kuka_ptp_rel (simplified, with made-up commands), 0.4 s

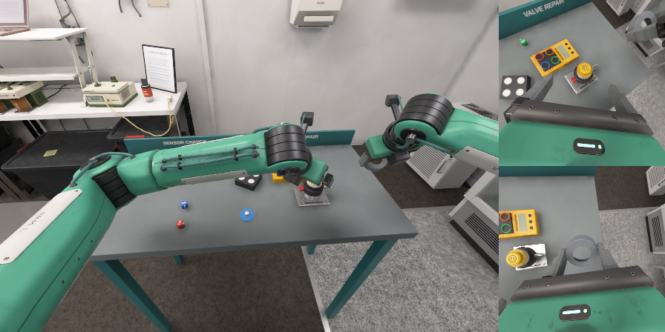R joints 88 66 -79 118 -116 87 -137, 599 -359 149, 51 -15 -85, 8 -97 22, 59. L joints 79 8 -76 107 48 -81 -125, 555 -161 140, 52 -43 -74, -64 -77 0, 110. Torso joints 561. Camera 141 -4 512, 77 -1 -64, -1 -100 0

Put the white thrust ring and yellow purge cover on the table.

R: PTP_REL {A1 -2.41, A2 6.32, A3 0.52, A4 2.26, A5 -6.93, A6 -6.31, A7 2.80}
R: GRIP(48.6)
L: PTP_REL {A1 -0.47, A2 -1.77, A3 -0.97, A4 -3.25, A5 -0.82, A6 1.64, A7 -0.87}
